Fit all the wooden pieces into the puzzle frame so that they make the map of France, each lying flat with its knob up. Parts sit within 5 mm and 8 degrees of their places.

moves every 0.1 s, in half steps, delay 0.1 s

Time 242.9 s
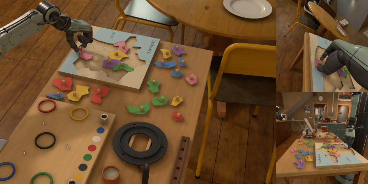C543 R448745579507600502574494567009t519535648i521577650m508551583r486549576e362698497

R502472494499500502500t500501500m500499504r500499504
R502462475498498503500m500500503
R501462451497494505500m500501502
R502476416496490507500m500501502
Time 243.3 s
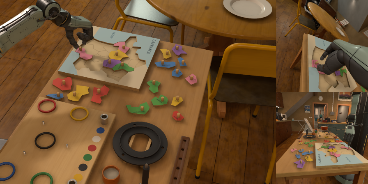C543 R449738576505600501573496568008t519536648i521577650m508551587r486548579e362698497

R503492395496488507500m500501502
R504498393497490505500
R504500398499490502500
R502502401499490502500
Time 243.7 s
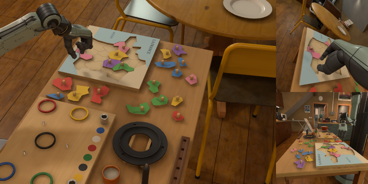C543 R449736551502600500567499575009t519536648i521577650m508552589r486548580e354697494

R501502406499492502500
R503502407499492502500
R503502407499490502500
R503502407497490501500
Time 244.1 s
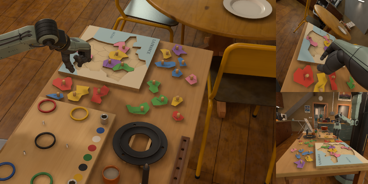C543 R449736530501600501561499579009t519536648i521577650m508552589r486548580e350697498

R503504414497492501500
R504510424499494502500
R502518444499494502500
R501524465
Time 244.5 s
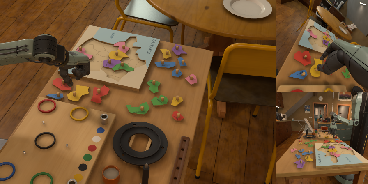C543 R450738514501600501556499583009t519536648i521577650m508552589r486548580e353697501

R502522482497498501500
R502516494
R501508498499500502500
R500504500
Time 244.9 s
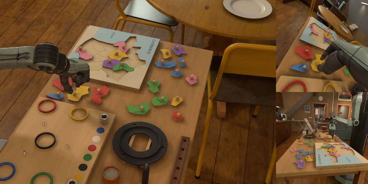C543 R450742511500600500556500583009t519536648i521577650m508552589r486548580e354697501

hold
hold
hold
R498508499
R498518499
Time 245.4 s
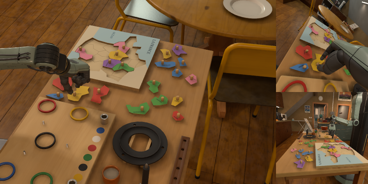C543 R450743511500600500556500583009t519536648i521577650m508552589r486548580e354697501

R500520500
R500518500t500501500
R500516500t500504500i500497500
R500510500
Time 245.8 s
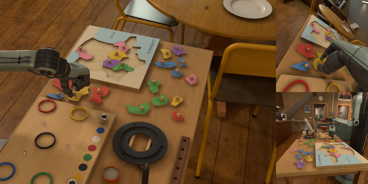C543 R450747511500600500556500583007t519538648i521576650m508552589r486548580e354697501

Rt500504500i500497500
Rt500504500i500496500
hold
Rt500504500i501496500
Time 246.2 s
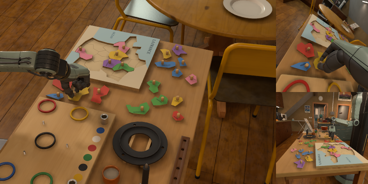C543 R450748511500600500556500583001t520542649i521572650m508552589r486548580e353697501

R500498500t500499500i500501500
R500488500t500503499i500497499m500500499r500500499
R502474501500498500500t501507498i501493498m500500496r500500497
R501458506501490498500t501509497i502491497r500500496
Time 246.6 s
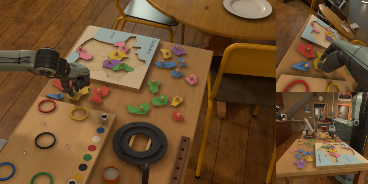C543 R450745511500600500555500583000t520543648i521571650m508553588r486548578e354697501

R501446517501478498500m500500496r500500496
R506450549503466499500t501509497i501491497m500500496r500500497
R512462581503458499500m500500496r500500497
R515480602502452501500m500500496r500501497
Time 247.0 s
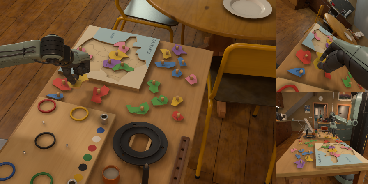C543 R451734522502600501534498594000t520544648i522570649m508553582r486548574e362698499

R517494613502450501500m500500496r500501497
R518500616502450501500m500500496r500501497
R516500615503450499500
R515500617503450499500m500501498r500501497
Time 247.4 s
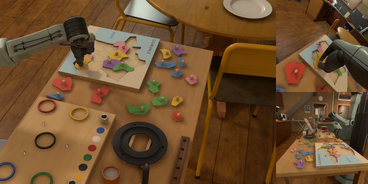C543 R455734547501600501496499600000t520544648i521570649m509553577r486550570e379697501

R516500615502450501500
R515500610502454501500
R514504600504458500500r500501499
R511516579504464500500
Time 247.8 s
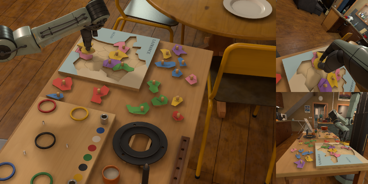C543 R458734571499600502461498592000t520544648i521570649m509554576r486551567e397692512

R508524558503472499500
R504528534501480498500
R502528516501486498500
R501522503
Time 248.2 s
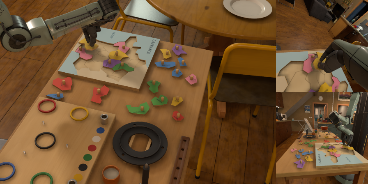C543 R459740579499600502446498584000t520544648i521570649m509554576r486551567e404688518

R500516500
hold
hold
R498500499
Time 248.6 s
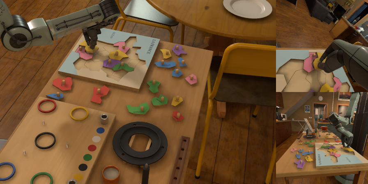C543 R459742579500600502446498584000t520544648i521570649m509554576r486551567e404688517

hold
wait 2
R501502498507498504500
R502506497511496505500
R502508497508496503500
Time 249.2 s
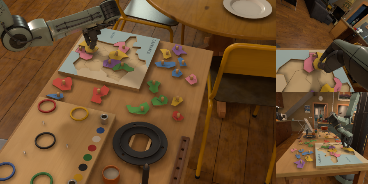C543 R460743579498600507445493583000t520544648i521570649m509554576r486551567e404688517

R500508500
R499510502
R500510500
R500508500
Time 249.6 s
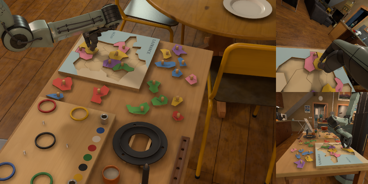C543 R459745579497600508444492582000t520544648i521570649m509554576r486551567e405688517

R500506500
R500504500
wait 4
Rt500504499i500496499
R500500500500498500500t500499500i500499500
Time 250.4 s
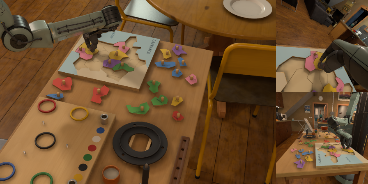C543 R460746579497600508444492582000t520544648i521570650m509554576r486551567e405688517

Ri500501500
hold
Rt500499500i500501500
Ri500501500
Rt500497500i499503500
hold
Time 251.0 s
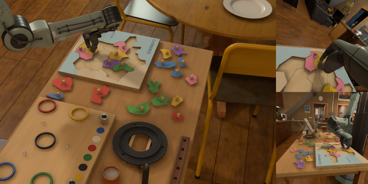C543 R460746579497600508443492582003t519541648i521573650m509554576r486551567e405688517

R500498500t501497500i500502500m500500502r500499504
R500486500t500497500i500501500m500501505r500497507
R498472496m500499505r500497508
R492462483497508498500i500501500m499499508r500499507
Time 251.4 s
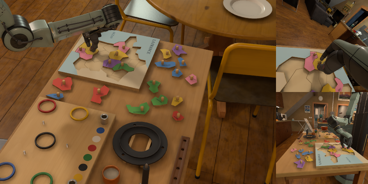C543 R459743579497600508443492582008t519537648i521575650m509554581r486548574e404688517

R483462463494518498500r500500505
R470474436492528497500m500501504r500500503
R463488414491532496500m500500503r500500502
R455496400491536499500
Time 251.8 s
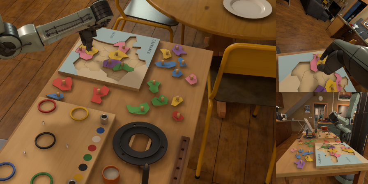C543 R454737566501600502460498592008t519537648i521576650m508553587r486548579e391694508

R453500389494540501500
R452502386497540501500m500500501
R454502390499538502500m500500501
R459506405499534502500
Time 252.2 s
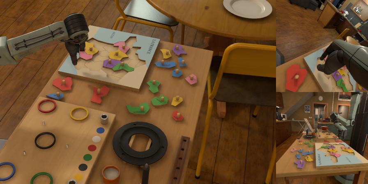C543 R444736541501600501489499599008t519537648i521576650m508553589r486548580e369698499

R467510422496528502500
R477516443496522502500
R486524463497516501500
R491524480497510501500
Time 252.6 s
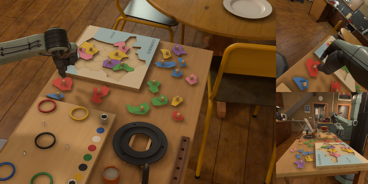C543 R438739528501600501507499600008t519537648i521576650m508553589r486548580e357698499

R495518492
R501510498
R500506500500500500500
R500502500
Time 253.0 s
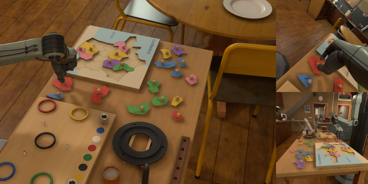C543 R438742527500600500508500600008t519537648i521576650m508553589r486548580e355697499

hold
hold
R500508500
R500516500
R500520500
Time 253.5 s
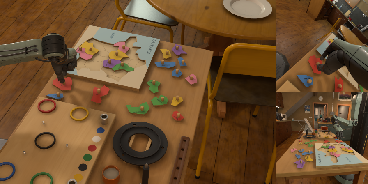C543 R438744527500600500508500600008t519537648i521576650m508553589r486548580e355697499

R500520500
R498516499t500503500i500496500
R500510500
R500504500i500496500
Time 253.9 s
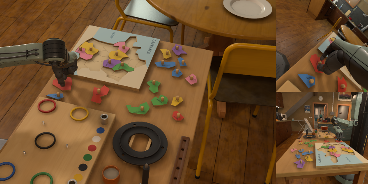C543 R438747527500600500508500600007t519538648i521575650m508553589r486548580e355697499

Rt500503500i500496500
Ri500496500
Rt500503500i501496500
R500498500t500499500i500499500
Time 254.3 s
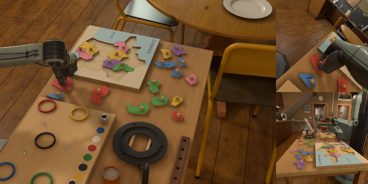C543 R438748527500600500508500600001t520541648i521570650m508553589r486548580e355697499

R500486500t501504499i501496498m500500499r500500499
R502472501t501508498i501492497m500500496r500500496
R511458512502506501500t501509497i501492497
R524452525502512501500t501509497m500500496r500500496
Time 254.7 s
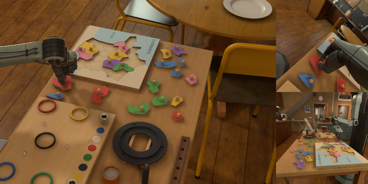C543 R438743527500600500509500600000t520542648i522568650m508553587r486548577e356698499

R550462549503518499500i501492498m500500496r500500497
R572480570504522500500t501508498m500500496r500500497
R578494579503524502500m500500496r500501497
R576500578502524501500
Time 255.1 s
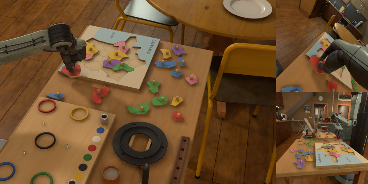C543 R450736539499600502523498597000t520542648i522568650m508553582r486548573e367698499

R567504567503520499500m500500496r500501497
R554508553504516498500
R534516536501512498500m500501497r500501497
R520522520501508498500
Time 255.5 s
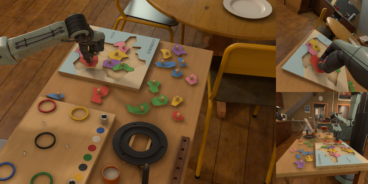C543 R463738553499600503537498593000t520542648i522568650m508553577r486550569e376697501

R509520508501504498500
R502516501501502498500m500500499r500501499
hold
hold
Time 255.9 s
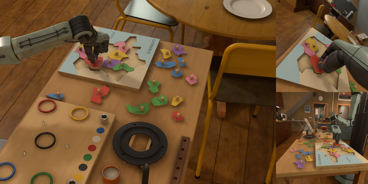C543 R465742555499600503540498592000t520542648i522568650m508554576r486551567e376697502

R500500500
hold
hold
hold
R501504498504502500500
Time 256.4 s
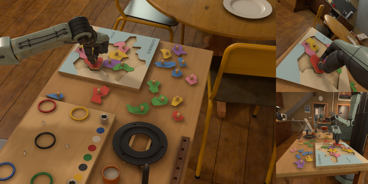C543 R465742555500600503540497592000t520542648i522568650m508554576r486551567e376697501

R503506499508504503500
R503508499
R501508498
R500510500502500501500
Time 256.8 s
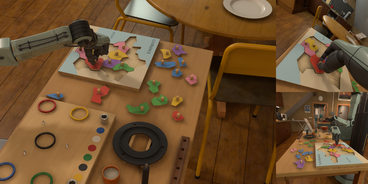C543 R466744555499600507541495591000t520542648i522568650m508554576r486551567e376697501

R499510502
R500508500
R500508500
hold
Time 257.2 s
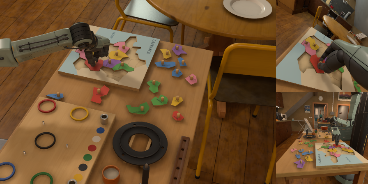C543 R466746555498600507541494591000t520542648i522568650m508554576r486551567e375697501

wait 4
Rt501504499i501496499
R500500500500498500500t500499500i500499500
Ri500501500
hold
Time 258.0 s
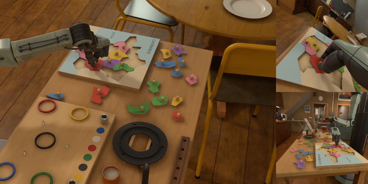C543 R466746555498600507541494591002t519541648i522570650m508554576r486551567e376697501

Rt500499500i500501500
Ri500501500
Rt500496500i499504500
hold
Ri499504500m500500502r500499504
R500496500m500499509r500497507
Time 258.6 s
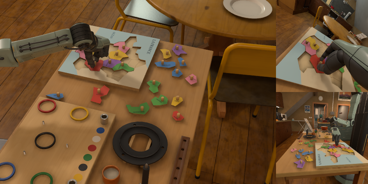C543 R466746555498600507541494591008t519537648i521574650m508554576r486551568e376697501

R500484500i500502500m500499506r500497508
R502472494498498499500m500497506r500499507
R502462478497496501500m500498505r500500505
R508460455494494501500
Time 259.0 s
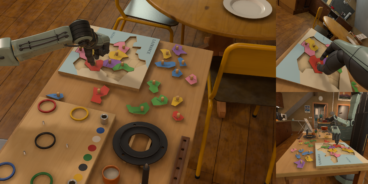C543 R466741554499600506540495592008t519537648i521576650m508551584r486548577e376697501

R516474423493490500500r500500502
R520490399492488502500m500501502
R519498393493488500500
R517502399497490498500
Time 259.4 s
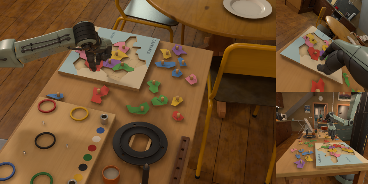C543 R470736533499600501532499595008t519537648i521576650m508551588r486548580e382696499

R515506414497490498500m500501501
R511510431498492499500
R509520453498494499500
R505524474
